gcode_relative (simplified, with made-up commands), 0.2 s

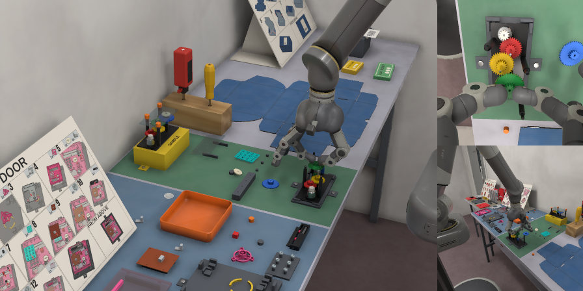R 438 -96 75, -1 0 -100, 100 6 -1, 5, tips 0 -15 158, 30 94 176, 0 12 160, -30 94 176. Base. Camera -36 1360 1002, 39 -77 -50, -89 -46 1

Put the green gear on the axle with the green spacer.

G91 G1 X0.0 Y0.0 Z-0.5 A0.0 B0.0 C0.0 S0.0
